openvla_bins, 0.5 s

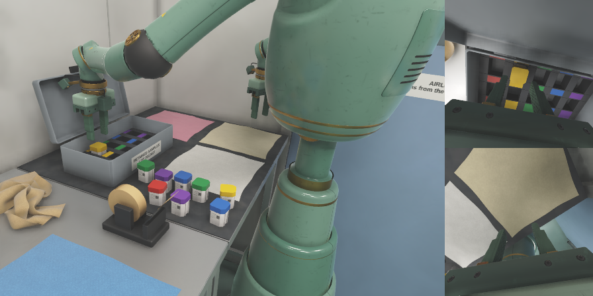R 129 -120 1054, -9 90 42, 72 -23 66, 49. L -358 -43 878, -9 90 42, 37 -36 86, 43. Base. Camera 455, 9 -90 -42

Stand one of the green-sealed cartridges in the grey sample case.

128 128 128 128 128 128 114 183 128 97 129 140 132 107 128 128 128
